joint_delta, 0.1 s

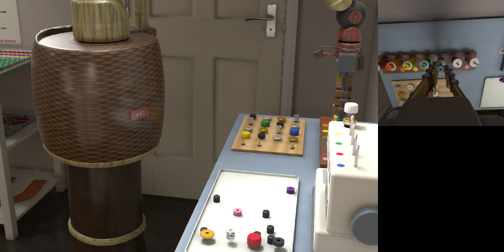R joints -45 48 29 61 0 42 11, 528 502 132, 0 0 -100, 56 -83 0, 18. Torso joints 363. Base. Camera 1300 -800 608, -70 63 -34, 67 74 -1

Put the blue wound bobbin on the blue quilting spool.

R500503500498500500500496 B500500500
